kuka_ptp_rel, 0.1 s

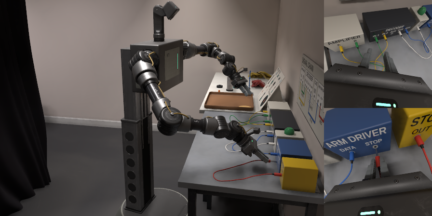R joints 46 35 -62 81 -19 -38 -106, 713 -249 873, 76 15 -64, 19 -98 0, 13. L joints 74 77 -90 129 -33 -30 -77, 514 355 1024, 69 -25 -68, -34 -94 0, 34. Torso joints 806. Base. Camera 842 -1656 1551, -41 86 -30, 91 42 -2

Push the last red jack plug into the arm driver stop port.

R: PTP_REL {A1 0.62, A2 -0.85, A3 -0.03, A4 -1.73, A5 -0.12, A6 0.70, A7 -0.32}
R: GRIP(0.4)
